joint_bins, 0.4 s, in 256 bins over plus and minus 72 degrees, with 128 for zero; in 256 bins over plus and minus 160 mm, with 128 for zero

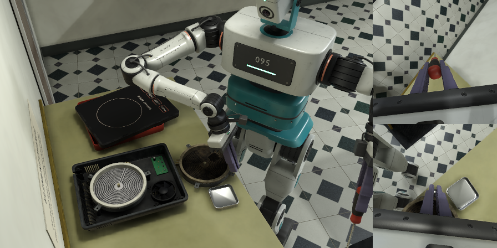R joints 77 30 -95 124 -106 65 -1, 303 18 62, -4 37 -93, 99 11 0, 7. L joints 122 88 -97 129 -97 93 146, 410 403 272, 45 14 -88, 85 25 47, 27. Torso joints 363. Base. Camera 1101 338 1035, -62 -40 -68, -55 84 0

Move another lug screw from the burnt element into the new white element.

139 137 136 126 143 136 135 9 128 128 128 128 128 128 128 0 128 128 128 128
